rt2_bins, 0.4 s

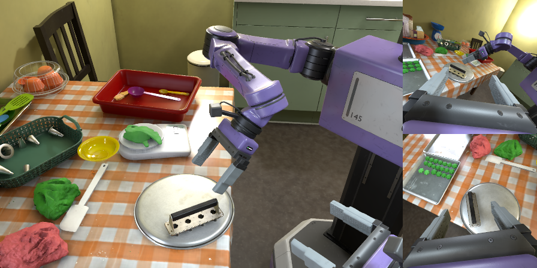R 562 -164 165, 63 -16 -76, -24 -97 0, 94. L 565 115 237, -2 -99 -13, -98 0 18, 94. Camera 969 287 712, -53 -62 -58, -76 64 1

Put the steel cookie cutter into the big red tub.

0 128 128 100 128 128 128 0 128 128 100 128 128 128 0
